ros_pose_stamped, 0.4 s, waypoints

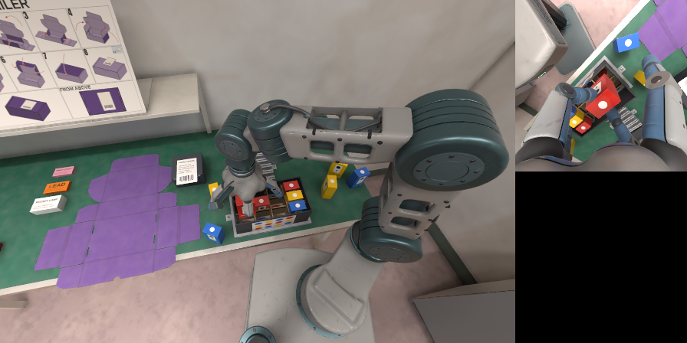R 272 234 204, 0 -1 -100, 95 31 0, 27, tips 0 -22 157, 97 0 156, 0 24 157, -97 0 156. Base. Head 7 56. Camera 11 172 742, 56 6 -83, 11 -99 0
pose: {position: {x: 0.2721, y: 0.2342, z: 0.2041}, orientation: {x: 0.589, y: 0.808, z: -0.003, w: 0.001}}
gripper: {position: 0.0273}
thumb: {thumb_x: 0.0000, thumb_y: -0.0223, thumb_z: 0.1566}
index: {index_x: 0.0969, index_y: 0.0000, index_z: 0.1560}
middle: {middle_x: 0.0000, middle_y: 0.0240, middle_z: 0.1568}
ring: {ring_x: -0.0967, ring_y: 0.0000, ring_z: 0.1560}
base: {forward: 0.0000, left: 0.0000, turn_left: 0.000}
head: {pan: 0.113, tilt: 0.976}

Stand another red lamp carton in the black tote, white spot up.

pose: {position: {x: 0.2712, y: 0.2383, z: 0.2028}, orientation: {x: 0.588, y: 0.809, z: 0.000, w: -0.001}}
gripper: {position: 0.0124}
thumb: {thumb_x: 0.0000, thumb_y: -0.0117, thumb_z: 0.1518}
index: {index_x: 0.0975, index_y: 0.0000, index_z: 0.1556}
middle: {middle_x: 0.0000, middle_y: 0.0073, middle_z: 0.1489}
ring: {ring_x: -0.0969, ring_y: 0.0000, ring_z: 0.1559}
head: {pan: 0.110, tilt: 0.974}
